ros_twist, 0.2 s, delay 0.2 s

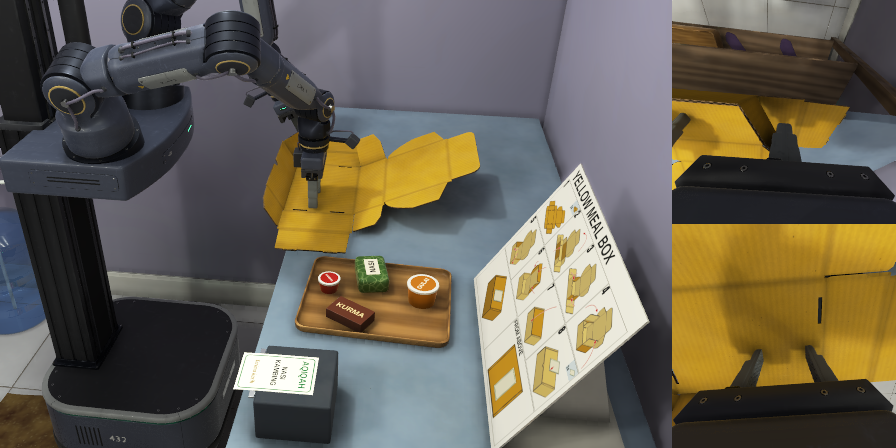R 491 -31 815, 0 0 -100, 4 -100 0, 60. L 437 193 858, 44 1 -90, -2 100 0, 0. Base. Camera 684 -1391 1593, -9 84 -53, 99 11 2

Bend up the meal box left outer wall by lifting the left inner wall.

right_twist: {linear: {x: 0.000, y: 0.000, z: 0.000}, angular: {x: 0.00, y: 0.00, z: 0.00}}
right_gripper: {position: 0.060}
left_twist: {linear: {x: -0.092, y: 0.087, z: -0.124}, angular: {x: -0.02, y: -0.32, z: 0.00}}
left_gripper: {position: 0.000}
cmd_vel: {linear: {x: 0.000, y: 0.000}, angular: {z: 0.00}}
